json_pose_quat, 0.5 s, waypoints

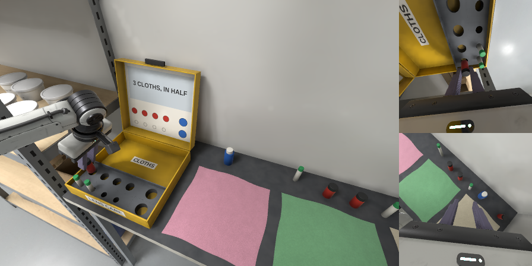R 345 -525 155, 40 12 -91, 28 -96 0, 44. L 531 376 84, 15 43 -89, -94 33 0, 24. Base. Head 3 41. Camera 154 4 550, 75 4 -66, 5 -100 0
{"right": {"position": [0.345, -0.525, 0.155], "rotation": [0.031, -0.967, -0.137, -0.212], "gripper": 0.044}, "left": {"position": [0.531, 0.376, 0.084], "rotation": [0.190, -0.561, 0.794, 0.137], "gripper": 0.024}, "base": [0.000, 0.000, 0.000], "head": [0.051, 0.720]}

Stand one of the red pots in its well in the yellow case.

{"left": {"position": [0.532, 0.375, 0.079], "rotation": [0.190, -0.560, 0.795, 0.135], "gripper": 0.020}, "head": [0.050, 0.720]}
